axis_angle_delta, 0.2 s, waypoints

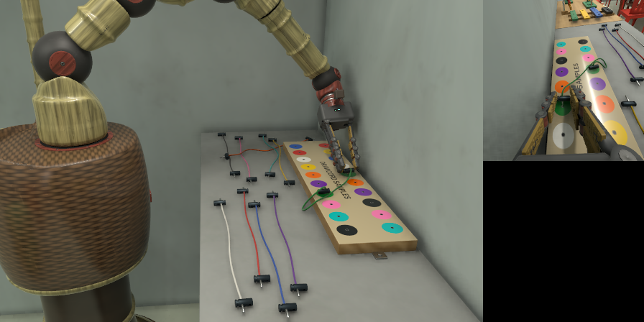R 697 -218 61, -18 -74 -65, -95 29 -7, 28. Base. Camera 56 -1056 475, 35 86 -37, 93 -37 0

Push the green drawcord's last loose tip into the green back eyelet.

position: 0.3 0.4 -0.2; rotation: 0.96 -0.27 0.10 5.0; gripper: 2.7
base: 0.0 0.0 0.0
